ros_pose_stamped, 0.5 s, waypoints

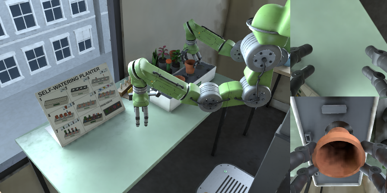R 563 -163 973, -1 -18 -98, 100 0 -1, 61, tips 19 -38 146, 18 39 146, -18 38 146, -18 -38 146. L 428 446 1000, 0 0 -100, -76 65 0, 78, tips 18 47 146, 18 -47 147, -18 -47 147, -18 47 147. Base. Camera -139 1027 1744, 54 -58 -61, -73 -68 0
right_pose: {position: {x: 0.5634, y: -0.1631, z: 0.9727}, orientation: {x: 0.704, y: 0.705, z: -0.066, w: 0.060}}
right_gripper: {position: 0.0609}
right_thumb: {thumb_x: 0.0188, thumb_y: -0.0380, thumb_z: 0.1459}
right_index: {index_x: 0.0184, index_y: 0.0389, index_z: 0.1463}
right_middle: {middle_x: -0.0184, middle_y: 0.0383, middle_z: 0.1463}
right_ring: {ring_x: -0.0184, ring_y: -0.0380, ring_z: 0.1460}
left_pose: {position: {x: 0.4282, y: 0.4460, z: 0.9995}, orientation: {x: 0.417, y: -0.909, z: -0.001, w: 0.001}}
left_gripper: {position: 0.0778}
left_thumb: {thumb_x: 0.0183, thumb_y: 0.0469, thumb_z: 0.1464}
left_index: {index_x: 0.0184, index_y: -0.0468, index_z: 0.1465}
left_middle: {middle_x: -0.0184, middle_y: -0.0467, middle_z: 0.1468}
left_ring: {ring_x: -0.0184, ring_y: 0.0469, ring_z: 0.1468}
base: {forward: 0.0000, left: 0.0000, turn_left: 0.000}

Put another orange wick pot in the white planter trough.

right_pose: {position: {x: 0.5636, y: -0.1637, z: 0.9519}, orientation: {x: 0.705, y: 0.705, z: -0.058, w: 0.061}}
right_gripper: {position: 0.0461}
right_thumb: {thumb_x: 0.0182, thumb_y: -0.0090, thumb_z: 0.1375}
right_index: {index_x: 0.0184, index_y: -0.0044, index_z: 0.1314}
right_middle: {middle_x: -0.0184, middle_y: -0.0038, middle_z: 0.1316}
right_ring: {ring_x: -0.0184, ring_y: 0.0041, ring_z: 0.1313}
left_pose: {position: {x: 0.4287, y: 0.4462, z: 0.9992}, orientation: {x: 0.417, y: -0.909, z: -0.001, w: 0.001}}
left_gripper: {position: 0.0774}
left_index: {index_x: 0.0184, index_y: -0.0469, index_z: 0.1465}
left_middle: {middle_x: -0.0184, middle_y: -0.0463, middle_z: 0.1468}
left_ring: {ring_x: -0.0184, ring_y: 0.0473, ring_z: 0.1466}
